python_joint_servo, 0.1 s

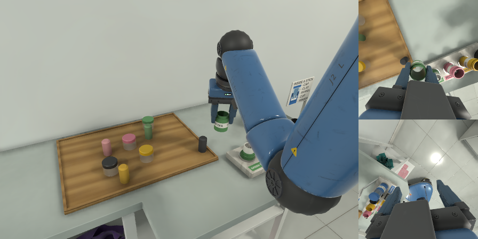R joints 0 38 77 0 -115 10, 637 -213 205, 0 0 -100, -17 -99 0, 94. L joints 15 7 111 3 -104 -13, 501 313 132, 25 1 -97, 1 -100 -1, 40. Torso joints 764. Base. Camera -103 397 475, 86 6 -51, 8 -100 1
right.servo_j([-0.004, 0.667, 1.346, 0.000, -2.012, 0.175])
right.gripper.move(0.094)
left.servo_j([0.256, 0.118, 1.939, 0.055, -1.809, -0.232])
left.gripper.move(0.040)
torso.move(0.764)
base.move(0.000, 0.000, 0.000)

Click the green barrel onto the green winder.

left.servo_j([0.172, 0.053, 2.035, 0.078, -1.849, -0.262])
left.gripper.move(0.036)
